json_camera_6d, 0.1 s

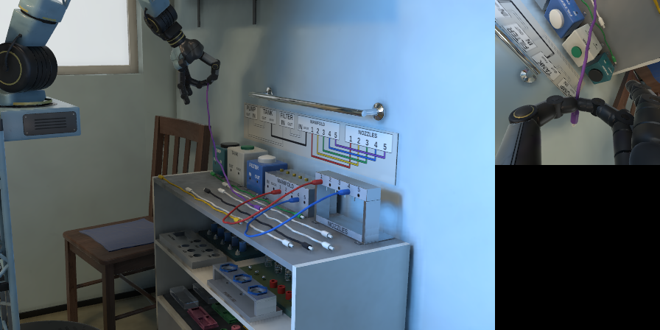R -133 -282 1993, 53 70 47, -84 39 37, 0, tips 0 -11 157, 30 94 176, 0 6 159, -30 95 176. Camera 491, 0 -98 -21
{"arm": {"position": [-0.133, -0.282, 1.993], "rotation": [-0.080, 0.597, -0.798, -0.844, 0.385, 0.374], "gripper": 0.000, "thumb": [0.000, -0.011, 0.157], "index": [0.030, 0.094, 0.176], "middle": [0.000, 0.006, 0.159], "ring": [-0.030, 0.095, 0.176]}}

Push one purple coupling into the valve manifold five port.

{"arm": {"position": [-0.132, -0.330, 1.990], "rotation": [-0.149, 0.718, -0.680, -0.774, 0.343, 0.532], "gripper": 0.000, "thumb": [0.000, 0.006, 0.146], "index": [0.030, 0.094, 0.176], "middle": [0.000, -0.021, 0.138], "ring": [-0.030, 0.094, 0.176]}}
